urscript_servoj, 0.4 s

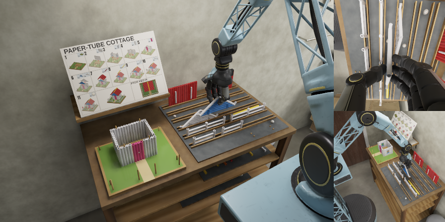R joints 22 41 9 105 -11 34 -2, 690 -177 157, 1 -1 -100, 100 -7 1, 6, tips 0 -17 175, 30 13 178, 0 13 178, -30 13 178. Torso joints 605. Base. Camera -77 489 870, 70 -35 -62, -47 -88 -3
servoj([0.3896, 0.7224, 0.1558, 1.8360, -0.1975, 0.5900, -0.0412])
rq_move(244)
set_thumb([0.000, -0.017, 0.175])
set_index([0.030, 0.013, 0.178])
set_middle([0.000, 0.013, 0.178])
set_ring([-0.030, 0.013, 0.178])
set_torso([0.605])
set_base([0.000, 0.000, 0.0000])

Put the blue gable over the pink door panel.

servoj([0.2367, 0.6526, 0.1515, 1.9165, -0.1745, 0.5868, 0.0966])
rq_move(255)
set_thumb([0.000, -0.005, 0.170])
set_index([0.030, 0.006, 0.176])
set_middle([0.000, 0.006, 0.175])
set_ring([-0.030, 0.006, 0.176])
set_base([0.000, 0.000, 0.0006])
